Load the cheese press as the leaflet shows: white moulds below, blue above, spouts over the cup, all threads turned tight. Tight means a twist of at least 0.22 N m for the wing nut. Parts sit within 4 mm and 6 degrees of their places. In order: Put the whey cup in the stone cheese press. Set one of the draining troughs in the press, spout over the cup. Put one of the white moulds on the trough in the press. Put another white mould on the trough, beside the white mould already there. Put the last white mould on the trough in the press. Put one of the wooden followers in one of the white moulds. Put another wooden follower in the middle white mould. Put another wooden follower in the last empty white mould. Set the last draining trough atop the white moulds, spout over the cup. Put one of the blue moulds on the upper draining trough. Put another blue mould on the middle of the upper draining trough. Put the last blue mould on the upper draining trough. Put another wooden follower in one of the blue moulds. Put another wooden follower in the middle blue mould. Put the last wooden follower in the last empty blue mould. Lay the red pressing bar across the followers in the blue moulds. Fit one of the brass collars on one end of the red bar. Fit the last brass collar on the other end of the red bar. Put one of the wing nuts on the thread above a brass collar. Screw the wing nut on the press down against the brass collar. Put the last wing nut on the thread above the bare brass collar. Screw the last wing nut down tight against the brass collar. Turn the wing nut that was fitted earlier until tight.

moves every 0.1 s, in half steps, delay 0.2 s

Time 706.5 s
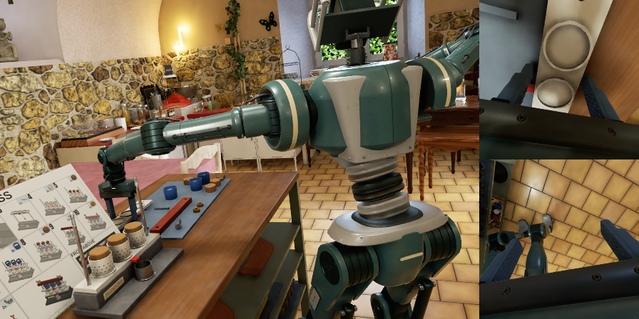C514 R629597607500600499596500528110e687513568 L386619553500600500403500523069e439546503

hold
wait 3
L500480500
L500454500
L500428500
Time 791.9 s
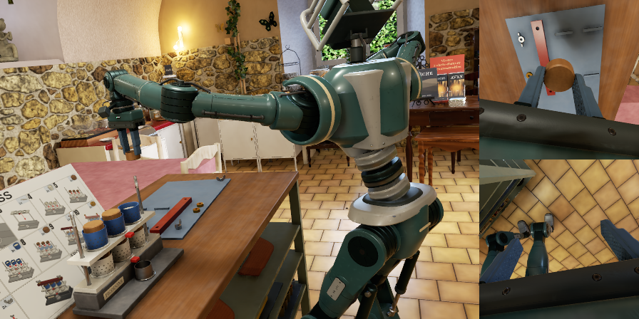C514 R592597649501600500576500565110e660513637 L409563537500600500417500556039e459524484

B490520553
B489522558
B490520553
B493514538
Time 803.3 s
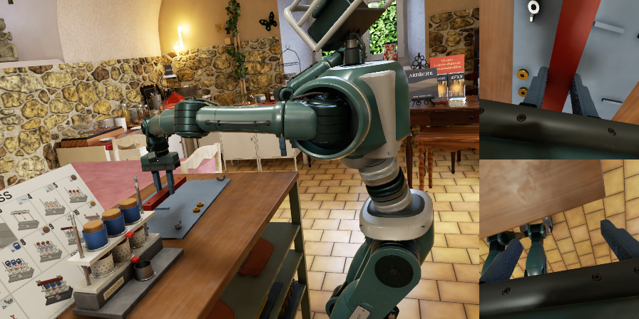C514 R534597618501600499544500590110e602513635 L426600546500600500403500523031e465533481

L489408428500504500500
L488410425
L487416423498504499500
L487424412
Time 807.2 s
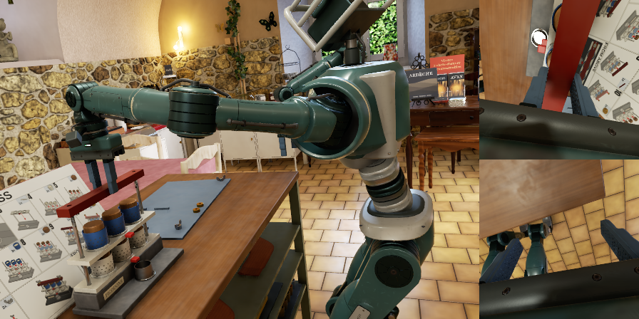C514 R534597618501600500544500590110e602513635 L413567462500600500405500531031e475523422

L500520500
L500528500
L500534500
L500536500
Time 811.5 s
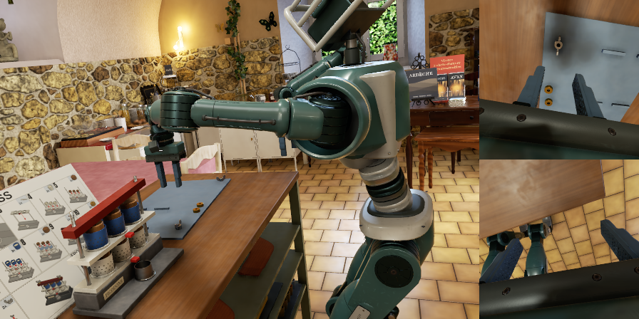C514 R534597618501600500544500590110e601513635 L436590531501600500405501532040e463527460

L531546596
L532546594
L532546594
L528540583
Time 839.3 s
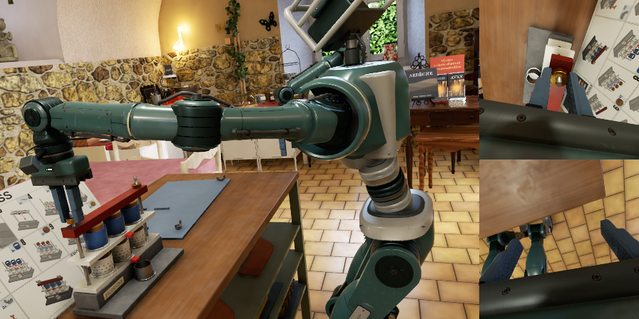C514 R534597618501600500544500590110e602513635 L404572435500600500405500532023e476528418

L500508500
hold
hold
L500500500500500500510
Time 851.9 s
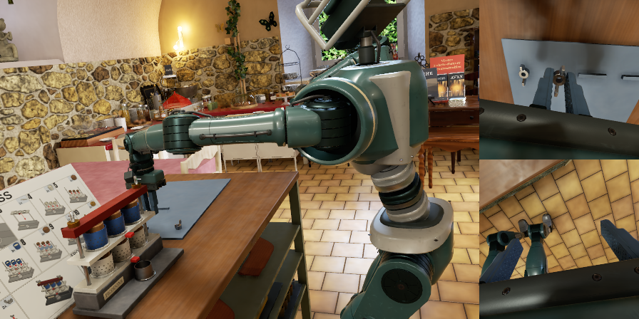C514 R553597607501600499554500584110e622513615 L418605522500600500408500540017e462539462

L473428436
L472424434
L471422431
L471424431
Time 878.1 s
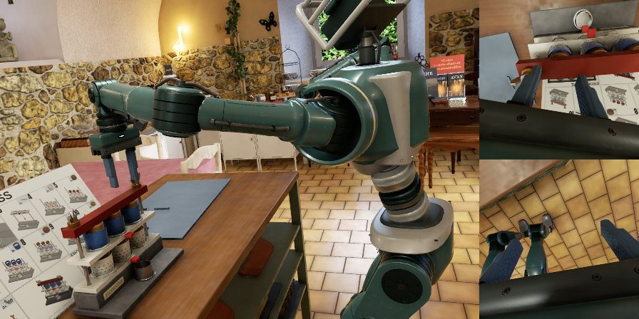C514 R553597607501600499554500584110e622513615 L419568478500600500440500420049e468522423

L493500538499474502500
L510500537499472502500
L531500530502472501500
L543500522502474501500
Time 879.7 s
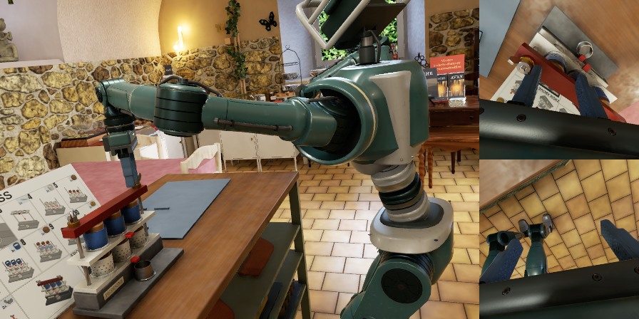C514 R553597607501600499554500584110e621513615 L424568477500600500515500401048e470521419

L500500541499474502500
L514500543499472502500
L533500540500472500500
L545500532502474501500
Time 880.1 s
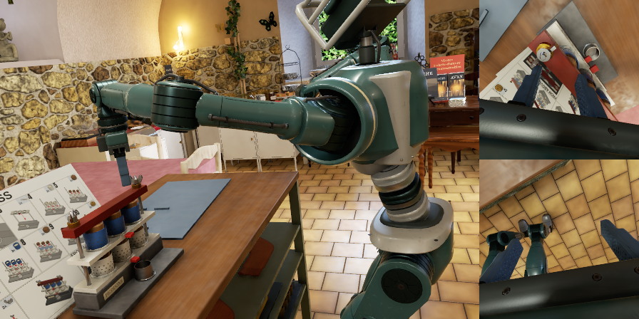C514 R553597607501600499554500584110e621513615 L419568482500600500536500407047e468520426

L553500518502474501500
L552500500500474500500
L540500482501472498500
L525500472501474498500e514498467
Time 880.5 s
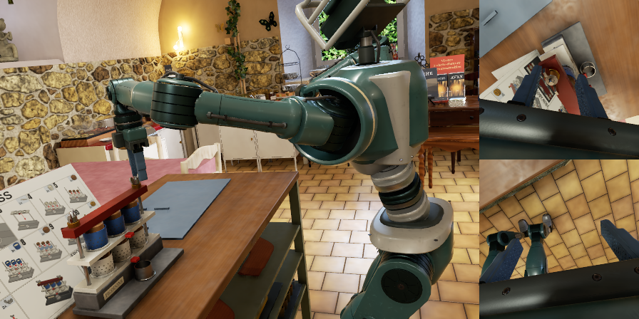C514 R553597607501600499554500584110e621513615 L427568489499600500554500416048e468519426

L509500463501474498500
L495500461500474500500
L478500465498472499500
L467502475498472499500
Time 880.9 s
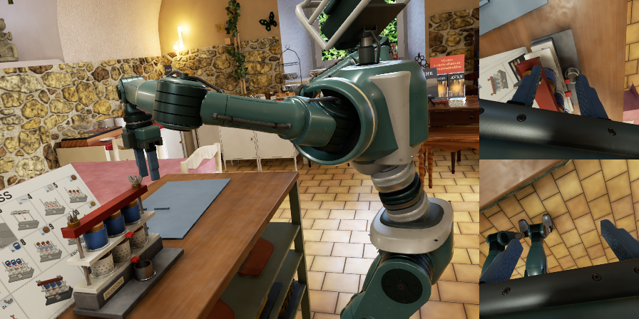C514 R553597607501600499554500584110e622513615 L433568484500600501569501428048e471519419

L462502493500472500500
L463500510500472500500
L470500529500472500500
L480500542500474500500
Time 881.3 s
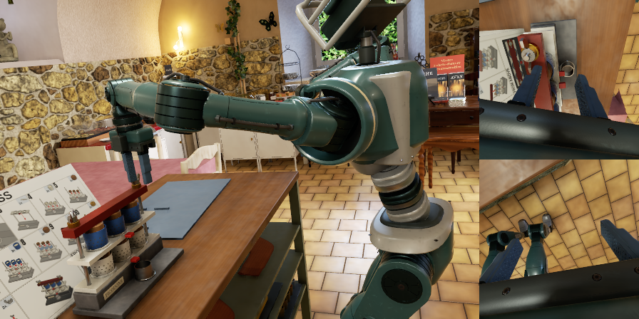C514 R553597607501600499554500584110e622513615 L427568479500600500582500443048e471520418

L498502551499474502500
L512500553499474502500
L527500548502474501500
L534500538502476501500
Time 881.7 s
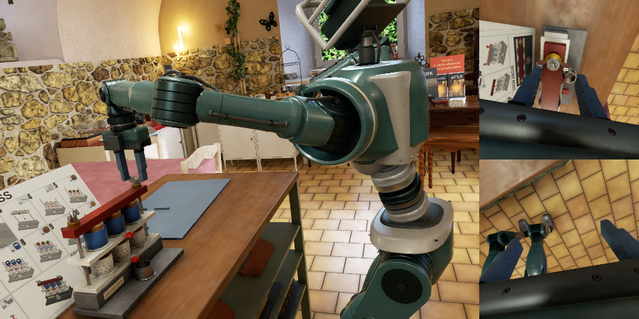C514 R553597607501600500554500584110e621513615 L423568485501600500591499458048e468518427

L518502519500484500500
L496506505
L476512485
L470516472e501504492
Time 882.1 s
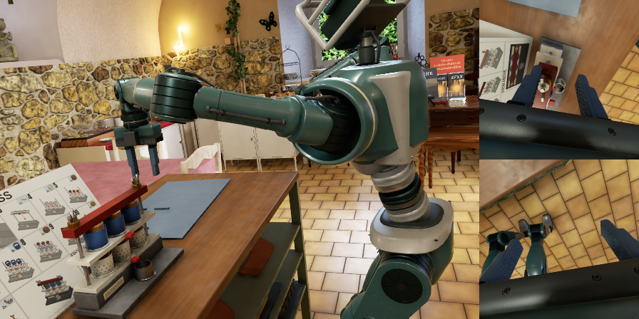C514 R553597607501600499554500584110e621513615 L428569494500600500597500476048e468517430

L474512474
L483506484
hold
L497502497
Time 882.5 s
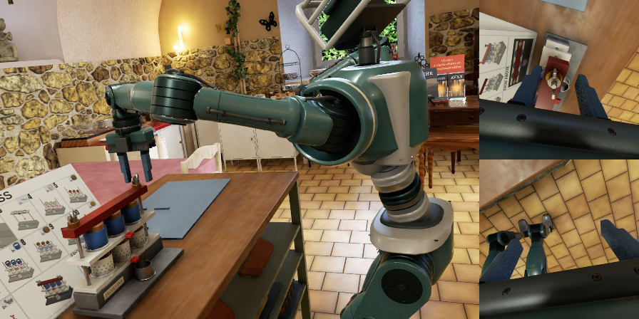C514 R553597607501600499554500584110e622513615 L423571490500600500597500476048e467518430

hold
hold
L500500500500504500460
L499500502500508500460
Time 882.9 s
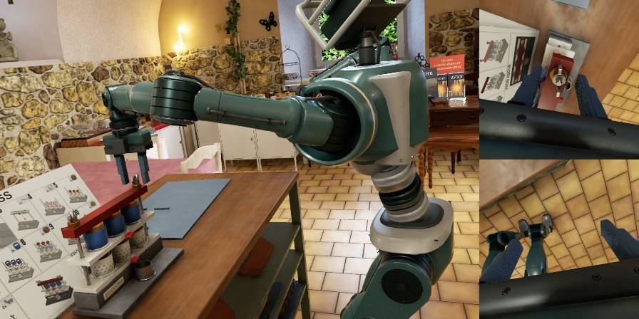C514 R553597607501600499554500584110e622513615 L422572489500600500597500476048e467518429

L499500502500512500460
L500500500500516500464
L500500500500520500500
L500500500500524500500
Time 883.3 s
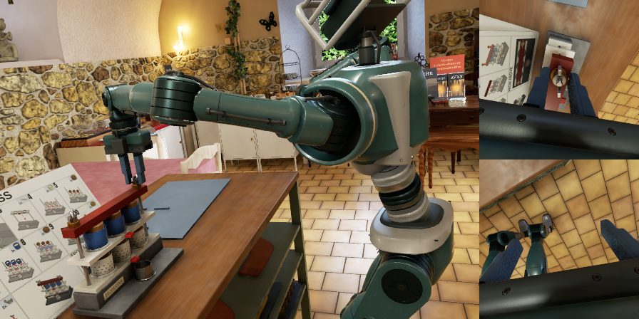C514 R553597607501600499554500584110e622513615 L422572489500600500595500470022e467518430

L500500500500538500500
L500500500500556500500
L498500499500582500500
L498500499500600500500
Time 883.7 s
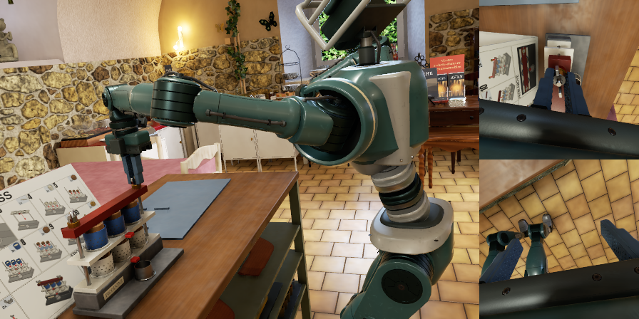C514 R553597607501600499554500584110e622513615 L422572489500600500585500448016e467519429

L498500499500610500500
L497500501500614500500e501502498
L497500501500616500500
L497500501501614503500
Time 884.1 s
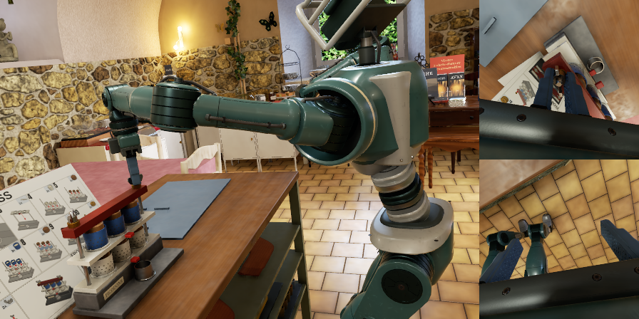C514 R553597607501600499554500584110e622513615 L422572489501600500530500405016e467521429

L499500502501614503500
L499500502500616500500
L499500502500616500500e499500502
L499500502500614500500
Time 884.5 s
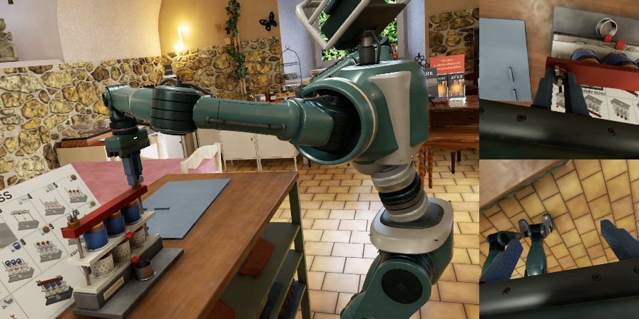C514 R553597607501600499554500584110e622513615 L422572489500600500451500413016e466522429

L499500502500614500500
L499500502500612500500
L499500502500596500500
L499500502500576500500
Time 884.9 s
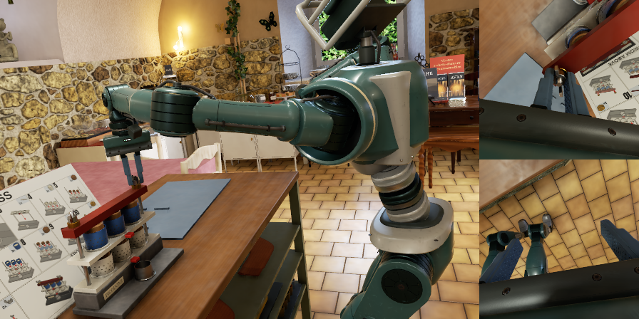C514 R553597607501600499554500584110e621513615 L422572489500600500403500477016e466523429

L499500502502566501500
L499500502502562501500
L499500502500564500500
L499500502500564500500e502494501
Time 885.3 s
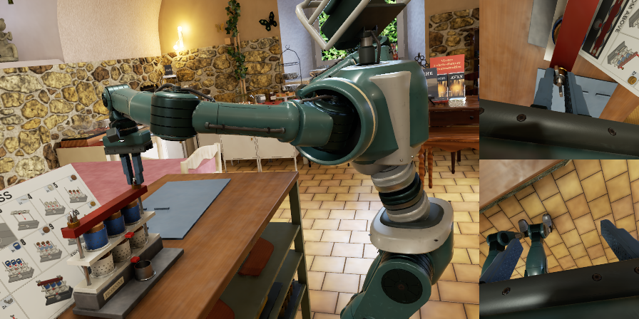C514 R553597607501600499554500584110e622513615 L422572489500600500405500531016e466524429

L499500502500564500500
L499500502500564500500
L499500502500564500500
L499500502500564500500
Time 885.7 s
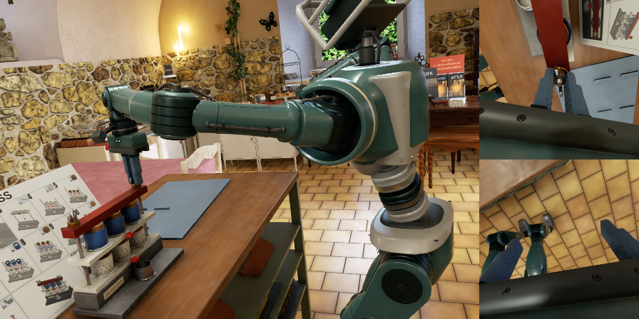C514 R553597607501600499554500584110e622513615 L422572489500600500425500566016e466524429

L499500502500566500500
L499500502500564500500
L499500502500564500500
L499500502502564501500
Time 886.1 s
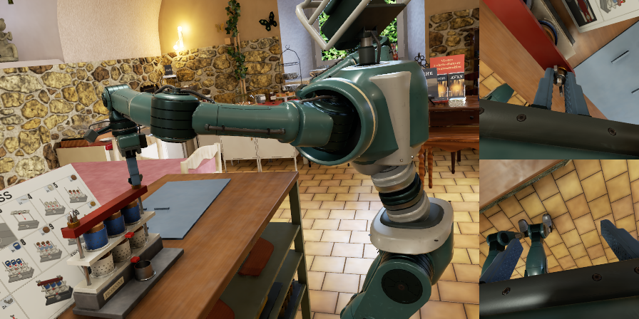C514 R553597607501600499554500584110e622513615 L422572489500600500467500594016e466525429

L499500502502566501500
L499502502500564500500
L499502502500550500500
L499502502499536502500
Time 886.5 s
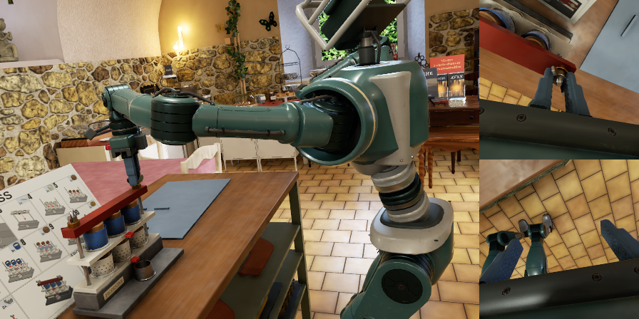C514 R553597607501600499554500584110e622513615 L422572489500600500511500599017e465526429

L499502502499530502500e500496500
L500500500500496500500
hold
hold
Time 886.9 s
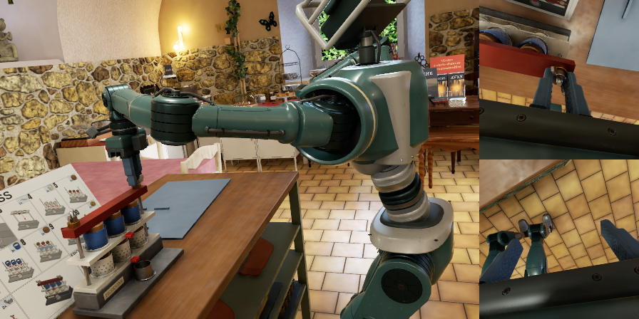C514 R553597607501600499554500584110e622513615 L422572489500600500531500595017e465526429

hold
hold
L500500500500500500517
hold
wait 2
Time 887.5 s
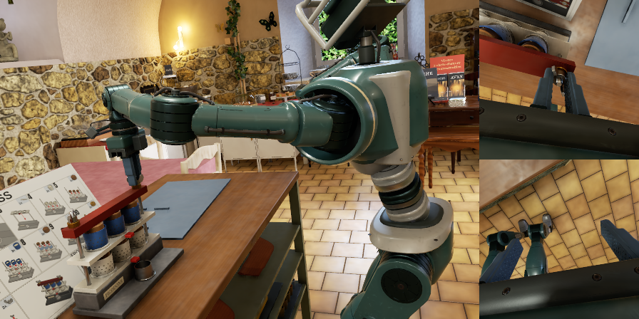C514 R553597607501600499554500584110e621513615 L422572489500600500525500597017e465526429

hold
hold
L500486500500478500514
L500472500500454500500
L498456499500430500500
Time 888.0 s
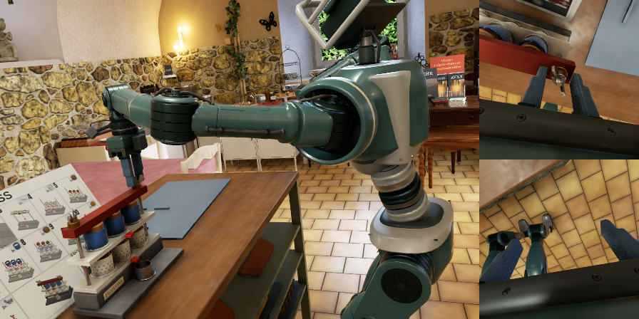C514 R553597607501600499554500584110e621513615 L422572489500600500525500597034e465526429

L498450495500412500500
L495460485500400500500
L491476470500392500500
L485490459501390498500
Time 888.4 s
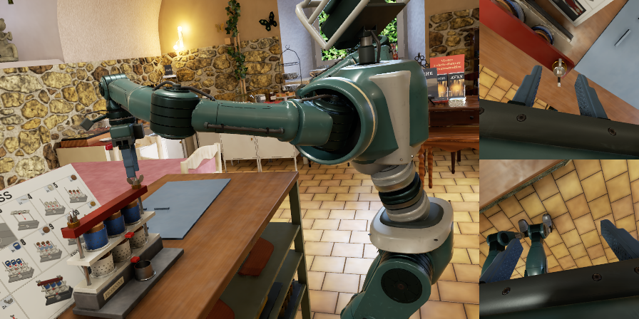C514 R553597607501600499554500584110e621513615 L422564489500600500479500598048e466523430

L483496454500390500500
L484500452500390500500e511496474
L485500453500390500500
L485500453500390500500
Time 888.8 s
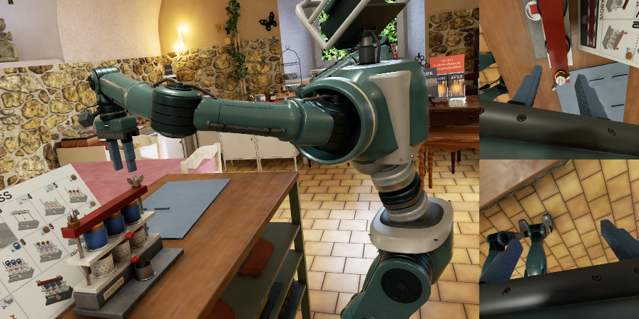C514 R553597607501600499554500584110e621513615 L419561481501600500416500555048e467522426

L484500452500390500500
L484500452500388500500
L483500454500390500500
L484500452500390500500e508498482
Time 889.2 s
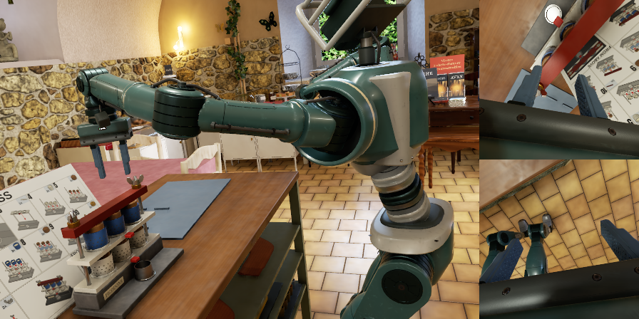C514 R553597607501600499554500584110e622513615 L416561471500600500402500478048e469522421

L484500452500388500500e510496481
L485500453500390500500
L485500453498388499500
L484500452498390499500
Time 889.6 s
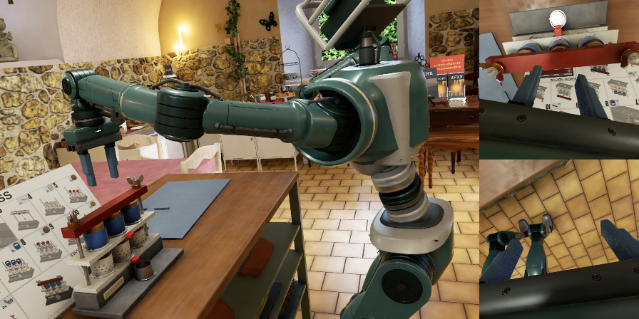C514 R553597607501600499554500584110e622513615 L413561461500600501447501415048e471523417

L483500454500390500500
L484500452500388500500
L484500452500390500500
L484500452500388500500e506496492
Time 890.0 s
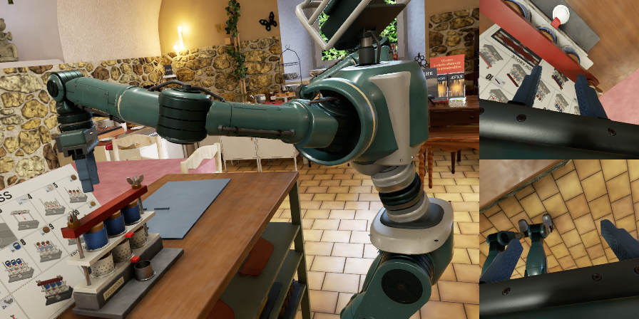C514 R553597607501600499554500584110e622513615 L409561451500600500525500403048e472523414

L485502454500390500500e505494493
L485506454500390500500
L486514457500392500500
L491528470500414500500
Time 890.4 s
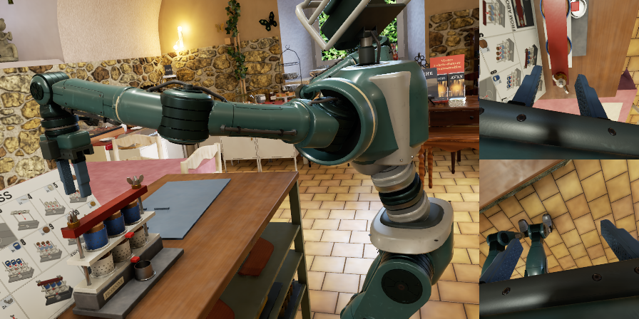C514 R553597607501600499554500584110e622513615 L406561441500600500586500450048e473523412

L495538485500438500500
L500540496498456499500
L500534500498470499500
L500524500500480500500
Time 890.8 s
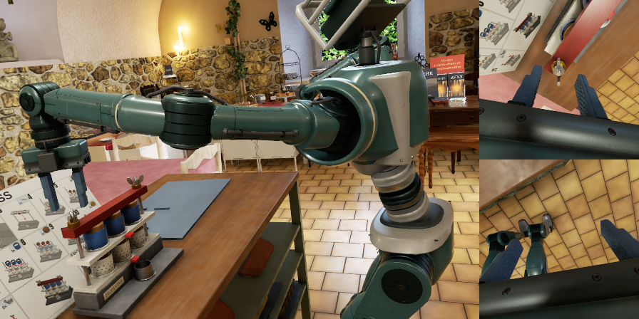C514 R553597607501600499554500584110e622513615 L404565435500600500600500506048e474526410

L500518500502486501500
hold
L500502500
hold
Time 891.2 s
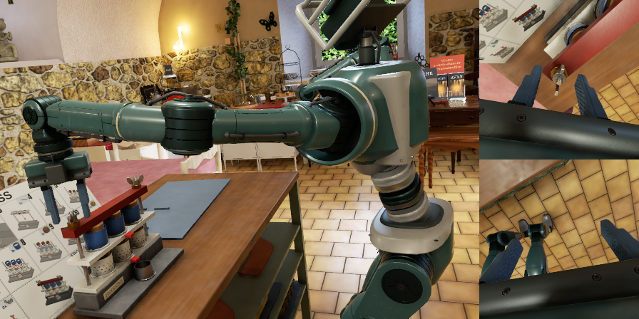C514 R553597607501600499554500584110e622513615 L404572434500600500596500528048e474528409

hold
L500500500500504500460
L500500500500510500460
L500498500500514500460
L500498500500516500465
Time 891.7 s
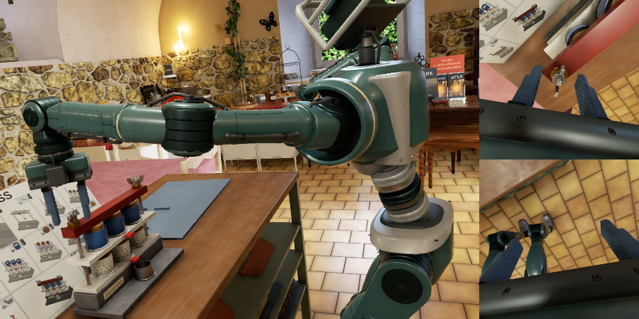C514 R553597607501600499554500584110e622513615 L404572434500600500596500527044e474528409

L500500500500518500500
L500500500498524499500
L500500500498538499500
L500500500500556500500
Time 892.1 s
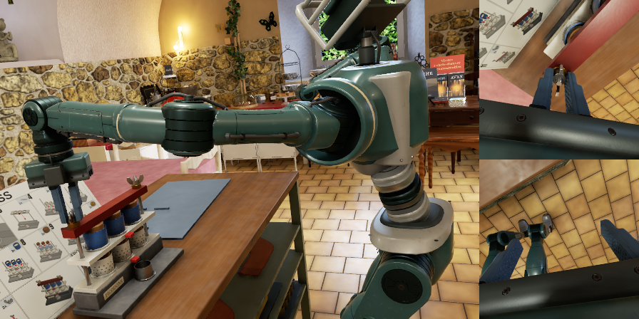C514 R553597607501600499554500584110e622513615 L404572434500600500599500516017e474528409

L500500500500582500500
L500500500500598500500e500498500
L500500500500592500500
L500500500500576500500
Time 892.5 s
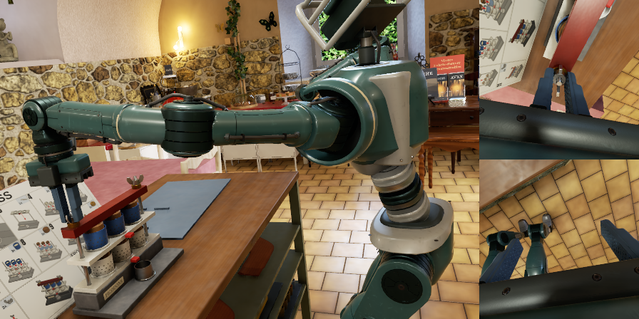C514 R553597607501600499554500584110e622513615 L404572434500600500597500477017e474528409

L500500500500566500500
L500500500500564500500
L500500500500564500500
L500500500500564500500
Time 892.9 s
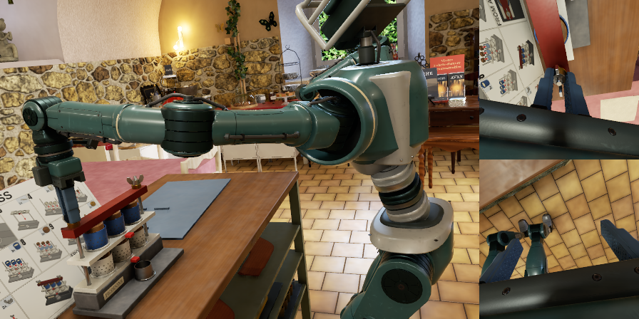C514 R553597607501600499554500584110e622513615 L404572434500600500572500431016e474528409

L500500500500564500500
L500500500500564500500e502492501
L500500500500564500500
L500500500500564500500
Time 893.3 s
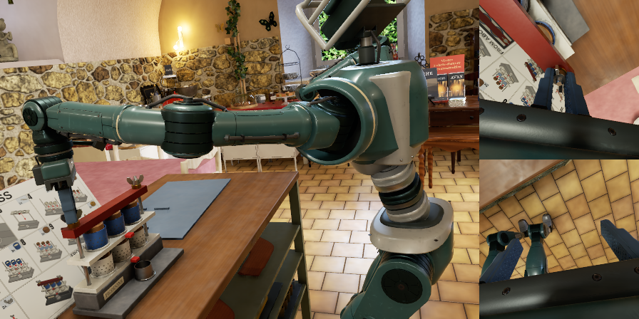C514 R553597607501600499554500584110e622513615 L404572434500600500529500404016e473529409

L500500500500564500500
L500500500500564500500
L500500500500564500500
L500500500500564500500
